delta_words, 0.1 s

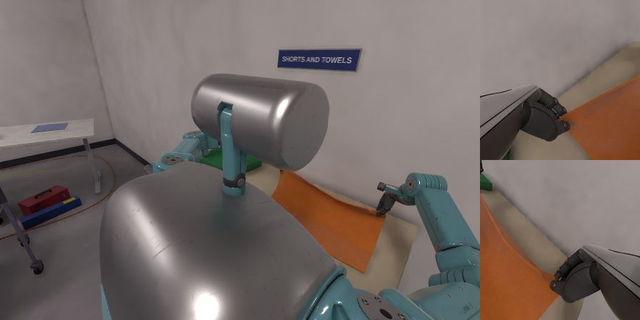R 505 485 614, -18 98 10, 49 0 87, 0, tips 18 42 122, 19 59 125, 3 56 124. L 211 472 922, 14 98 -15, -76 0 -65, 0, tips 16 -42 123, 25 -54 125, 5 -51 124. Base. Camera 1438, 1 42 91, 100 -2 0

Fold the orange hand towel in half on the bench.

R left 10 up 12 near 9 tipaway 0t500520490i501481492m501493496 L left 10 up 14 near 10 tipaway 0t502475488i495518491m500507496 B500500500
